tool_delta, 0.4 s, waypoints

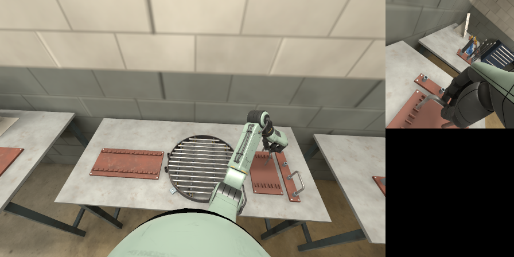R 398 709 490, 3 100 0, 100 -3 -7, 5, tips 20 43 149, 31 68 150, 8 67 150, -13 51 68. Head -3 49. Camera 873, 0 75 66, 100 0 0

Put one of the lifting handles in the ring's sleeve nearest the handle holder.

R472404501503500500495t502515495i499493498m499492496r500500500
